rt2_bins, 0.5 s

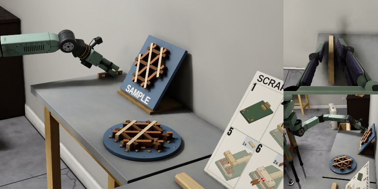R 983 101 34, 80 -15 -58, -19 -98 0, 30. Base. Camera -141 -1169 609, 67 64 -38, 71 -71 4

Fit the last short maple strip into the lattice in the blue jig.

0 128 128 128 128 128 128 255 128 128 128
